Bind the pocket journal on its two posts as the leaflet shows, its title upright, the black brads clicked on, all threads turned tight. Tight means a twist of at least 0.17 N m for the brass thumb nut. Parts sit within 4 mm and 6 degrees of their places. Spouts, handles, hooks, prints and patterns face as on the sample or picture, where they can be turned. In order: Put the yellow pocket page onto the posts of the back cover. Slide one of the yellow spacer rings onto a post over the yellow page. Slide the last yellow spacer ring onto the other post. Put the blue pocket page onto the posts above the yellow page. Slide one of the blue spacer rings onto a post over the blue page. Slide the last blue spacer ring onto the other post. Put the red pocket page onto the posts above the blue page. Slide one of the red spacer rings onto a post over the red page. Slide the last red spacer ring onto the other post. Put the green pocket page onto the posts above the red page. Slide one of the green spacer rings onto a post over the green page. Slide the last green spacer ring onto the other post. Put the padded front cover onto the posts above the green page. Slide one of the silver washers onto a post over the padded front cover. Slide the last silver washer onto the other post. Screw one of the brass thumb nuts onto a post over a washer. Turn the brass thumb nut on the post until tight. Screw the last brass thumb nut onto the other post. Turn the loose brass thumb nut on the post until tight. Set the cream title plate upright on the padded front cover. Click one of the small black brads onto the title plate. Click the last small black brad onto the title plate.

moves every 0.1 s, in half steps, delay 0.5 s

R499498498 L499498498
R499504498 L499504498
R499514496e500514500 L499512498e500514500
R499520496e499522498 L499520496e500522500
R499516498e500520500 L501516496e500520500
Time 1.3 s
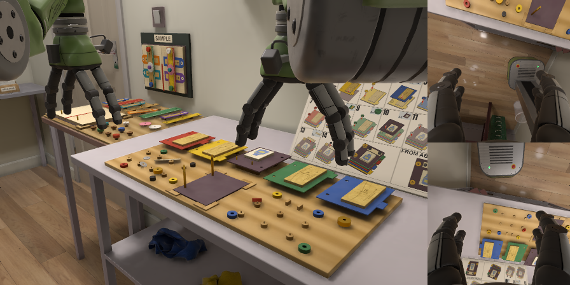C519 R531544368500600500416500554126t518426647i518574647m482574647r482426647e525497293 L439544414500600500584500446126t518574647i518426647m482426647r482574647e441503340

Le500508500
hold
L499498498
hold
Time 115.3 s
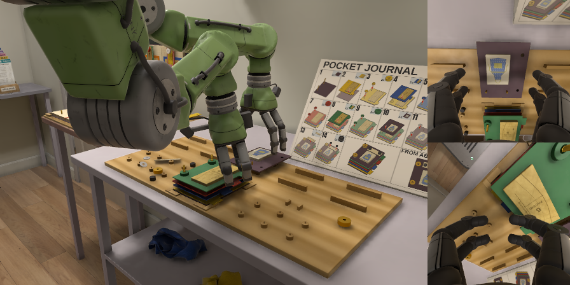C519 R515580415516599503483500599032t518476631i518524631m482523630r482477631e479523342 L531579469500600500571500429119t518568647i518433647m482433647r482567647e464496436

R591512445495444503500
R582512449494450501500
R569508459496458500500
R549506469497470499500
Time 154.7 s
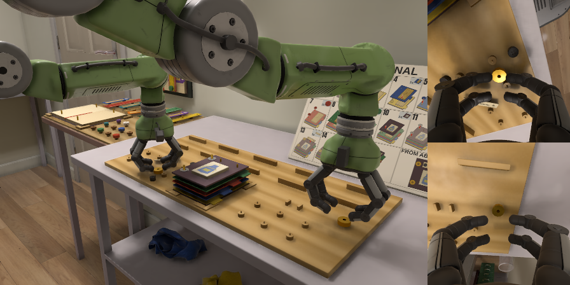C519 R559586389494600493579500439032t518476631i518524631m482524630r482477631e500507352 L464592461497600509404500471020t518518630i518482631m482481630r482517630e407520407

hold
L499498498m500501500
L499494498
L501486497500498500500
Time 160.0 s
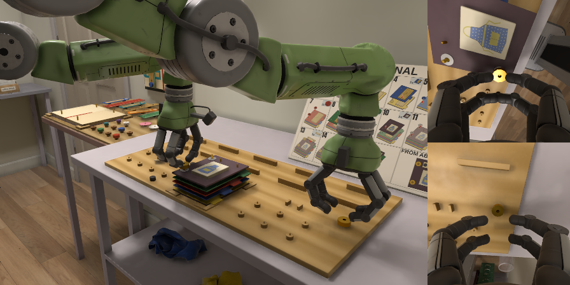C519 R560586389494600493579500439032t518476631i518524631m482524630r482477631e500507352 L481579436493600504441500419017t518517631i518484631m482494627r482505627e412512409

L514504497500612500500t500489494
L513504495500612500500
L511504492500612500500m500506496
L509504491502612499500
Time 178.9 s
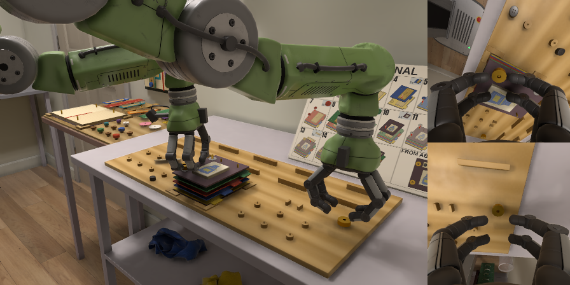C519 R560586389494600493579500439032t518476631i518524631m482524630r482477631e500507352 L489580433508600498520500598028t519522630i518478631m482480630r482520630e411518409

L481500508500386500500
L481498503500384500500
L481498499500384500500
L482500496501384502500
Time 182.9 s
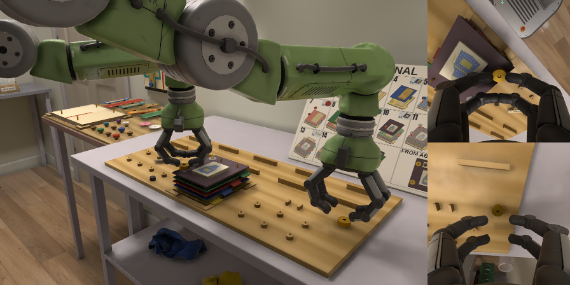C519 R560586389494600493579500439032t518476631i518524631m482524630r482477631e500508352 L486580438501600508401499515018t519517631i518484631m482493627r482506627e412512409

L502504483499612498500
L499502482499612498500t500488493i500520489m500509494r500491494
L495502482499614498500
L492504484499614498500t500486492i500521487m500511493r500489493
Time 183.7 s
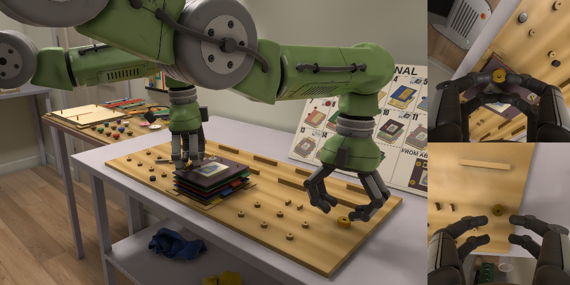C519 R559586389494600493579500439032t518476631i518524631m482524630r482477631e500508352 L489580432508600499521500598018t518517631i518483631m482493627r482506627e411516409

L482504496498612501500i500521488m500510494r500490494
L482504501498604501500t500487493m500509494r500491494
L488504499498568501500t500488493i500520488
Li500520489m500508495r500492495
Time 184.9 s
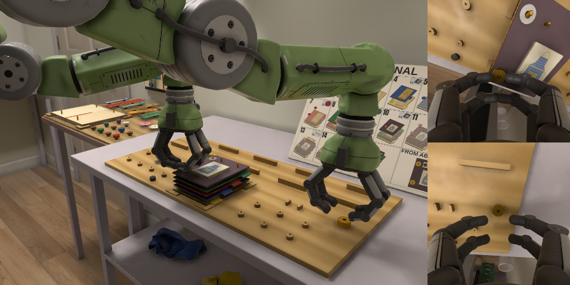C519 R559586389494600493579500439032t518476631i518524631m482524630r482477631e500508352 L483580429497600493593500463018t519517631i518483631m482494627r482505627e412521409

L514500501500398500500t500505500i500494500m500493501r500507501
L514500504500390500500t500503500i500493500m500490502r500512502
L513498507500390500500t500501500i500497499m500490502r500511502
L509498509500390500500i500501500m500493502r500508502
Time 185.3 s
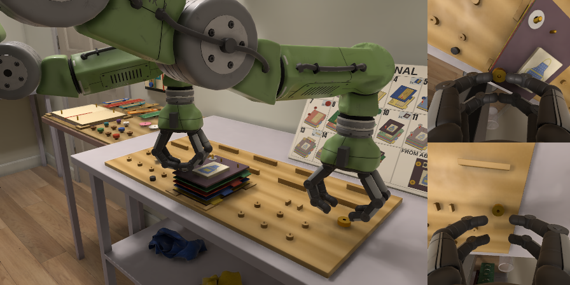C519 R559586389494600493579500439032t518476631i518524631m482524630r482477631e500508352 L484580429499600492598500481019t519518630i518483631m482492628r482507627e412521409

L508498511499390498500t500499500i500503500
L507500512499390498500
L503500514500392500500
L500500516500390500500
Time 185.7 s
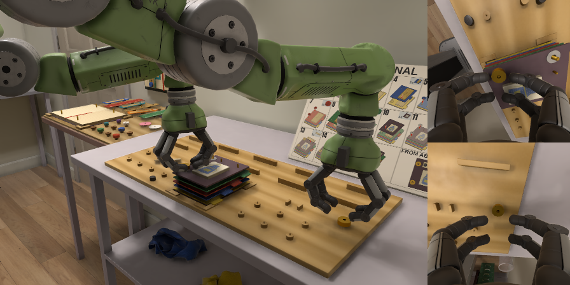C519 R560586389494600493579500439032t518476631i518524631m482524630r482477631e500508352 L487580430504600493585500552030t519522630i518476631m482484629r482515629e411519409

L497498515502390499500
L492498515500390500500
L489498513500392500500
L488500511500390500500
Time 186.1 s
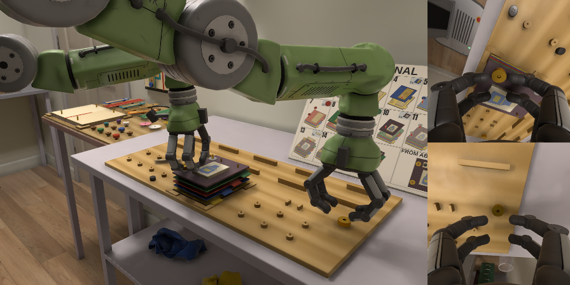C519 R560586389494600493579500439032t518476631i518524631m482524630r482477631e500508352 L489580432508600498521500598027t519522630i518479631m482480630r482521630e411518409

L487500509500390500500
L483500507500390500500
L481498503500390500500
L481498499500390500500
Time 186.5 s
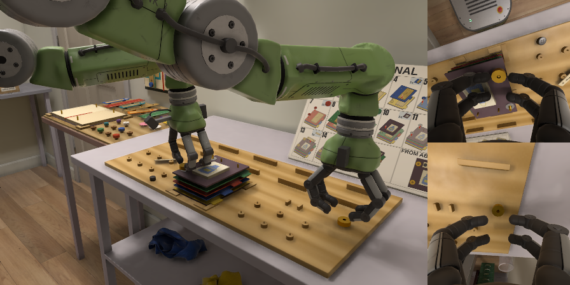C519 R560586389494600493579500439032t518476631i518524631m482524630r482477631e500508352 L488580436507600505445500583027t519521630i518479631m482479630r482521630e411515408

L482498496500390500500
L483500493500390500500
L485500490500390500500
L487500489501390502500
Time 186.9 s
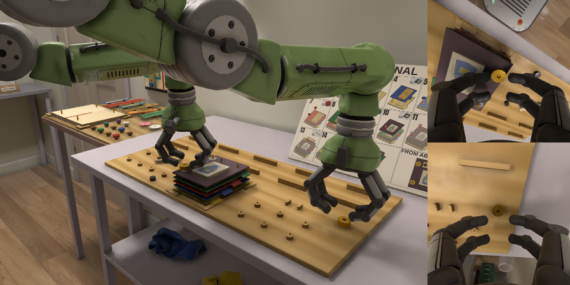C519 R560586389494600493579500439032t518476631i518524631m482524630r482477631e500508352 L486580438501600508402500518027t519521630i518479631m482479630r482521630e412513409

L488498486500390500500
L492498484500390500500
L494500485500398500500
L497500490500436500500
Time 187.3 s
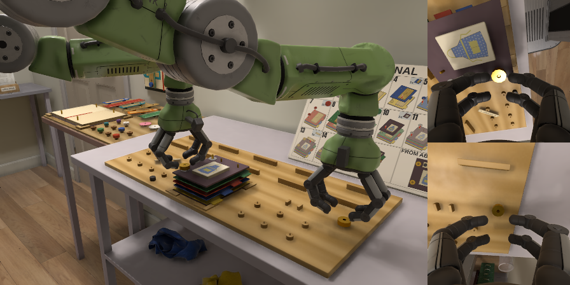C519 R560586389494600493579500439032t518476631i518524631m482524630r482477631e500508352 L482580437495600507419500442027t519521630i518479631m482479630r482521630e412509409

L498500496500474500500
L499498498
hold
L499498498500502500500t500496500i500503500m500503500r500498501
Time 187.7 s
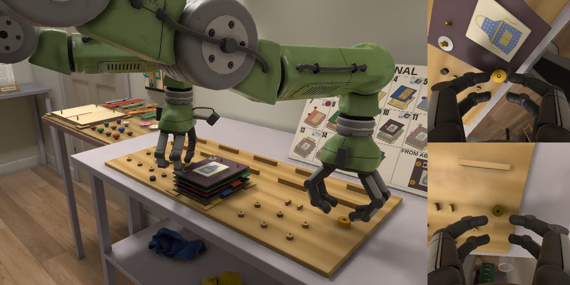C519 R560586389494600493579500439032t518476631i518524631m482524630r482477631e500508352 L480580434491600501485500401027t519521630i518479631m482479630r482521630e413505409

L500500500502510499500t500494500i500505500m500505500r500496501
Re500498500 L501500502502516499500i500505500r500495500e499518498
L499500503500518500500t500499500i500502500m500505500r500495500
L499500503500520500500t500502500i500500499m500505500r500495500
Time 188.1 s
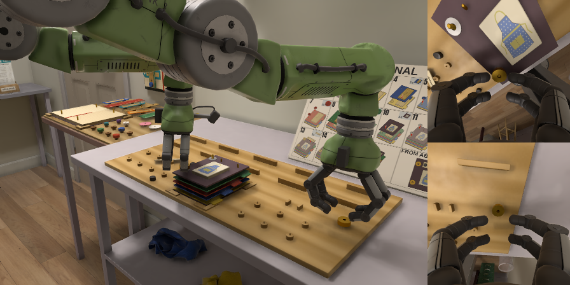C519 R560586389494600493579500439032t518476631i518524631m482524630r482477631e500508352 L480580433491600499505499400027t519521630i518479631m482479630r482521630e414504409

L499500503500520500500t500501500i500502499m500501500r500499500
L497500504500522500500t500497498i500506497m500504497r500496497
L498500505500542500500
L499500507500566500500t500496498i500506498m500504498r500496498
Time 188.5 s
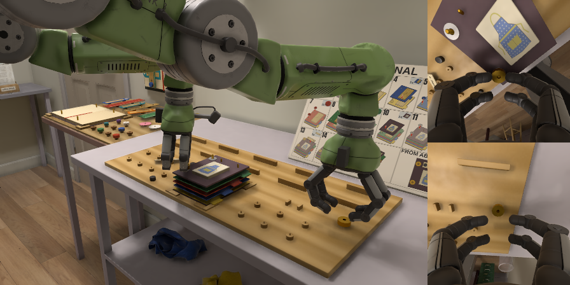C519 R559586389494600493579500439032t518476631i518524631m482524630r482477631e500507352 L480580433491600500498500400020t519517631i518482631m482484630r482517631e413505409

L503500510500590500500
L507500512500606500500
L511500512500614500500i500507498
L512500510502614499500
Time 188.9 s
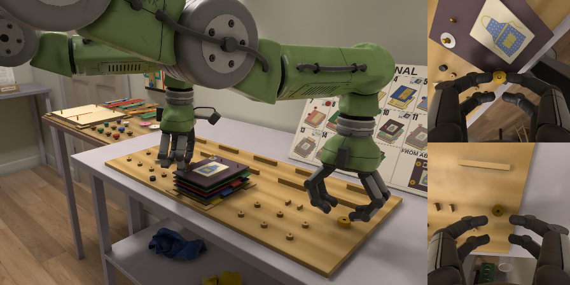C519 R560586389494600493579500439032t518476631i518524631m482524630r482477631e500507352 L481580434492600502481500402019t519518630i518483630m482488629r482513629e413507409

L514500506502614499500
L515500503500616500500
L515500499500616500500
L516500496500616500500
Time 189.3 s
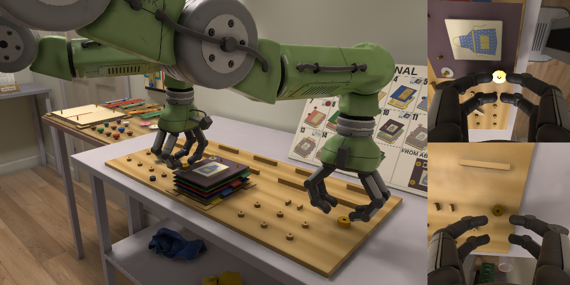C519 R560586389494600493579500439032t518476631i518524631m482524630r482477631e500507352 L482580437494600506423500436019t519518630i518483630m482491628r482510628e413509409

L514500492500616500500
L513500491500614500500
L510502488499614498500
L508502485499616498500
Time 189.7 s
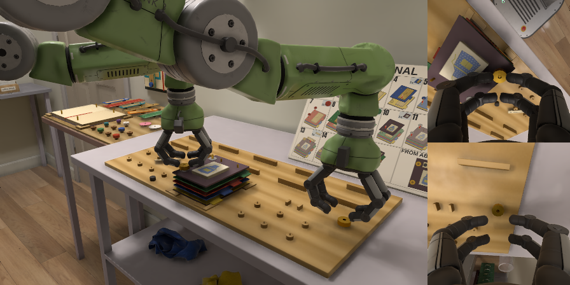C519 R560586389494600493579500439032t518476631i518524631m482524630r482477631e500507352 L486580438501600508401500515018t519518630i518484631m482491628r482510628e412512409

L502500483500616500500
L499500482502616499500
L496502484499614498500
L492502484500614500500
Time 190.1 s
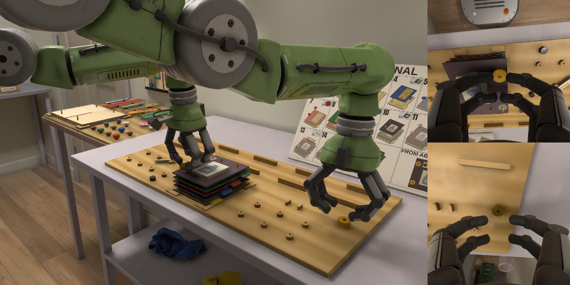C519 R559586389494600493579500439032t518476631i518524631m482524630r482477631e500507352 L489580436507600505445500583018t519518630i518484631m482491628r482510628e411515409

L491500487500616500500
L487500489500616500500
L485500492499616498500
L484500495499616498500t500497499i500508496r500499500
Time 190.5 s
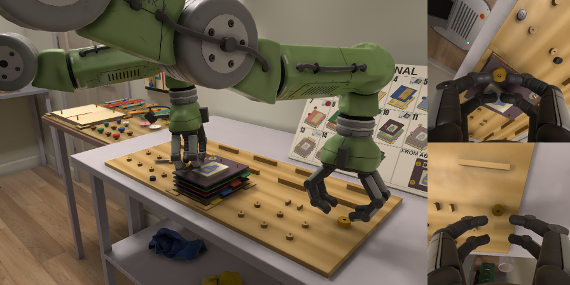C519 R560586389494600493579500439032t518476631i518524631m482524630r482477631e500507352 L489580432508600498526500597018t519518630i518484631m482491628r482510628e411517409

L483500498500614500500
L485500501500608500500i500509495m500501499r500498499
L490500503498570501500t500496499i500510495m500502499r500498499
Li500511495m500503499r500497499
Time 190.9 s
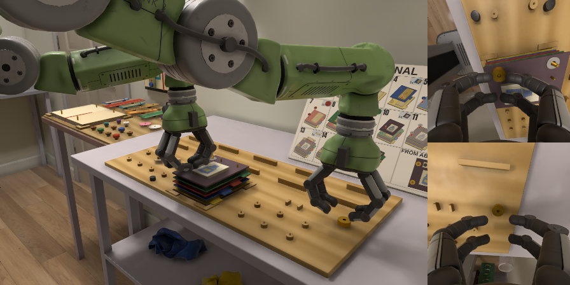C519 R559586389494600493579500439032t518476631i518524631m482524630r482477631e500507352 L487580429504600493589500546018t519517630i518483631m482491628r482510628e412519409

L500500500500504500500t500495498i500512494m500503499r500497499
hold
Lt500494497i500514492m500503498r500497498
Lt500495498i500511495m500503499
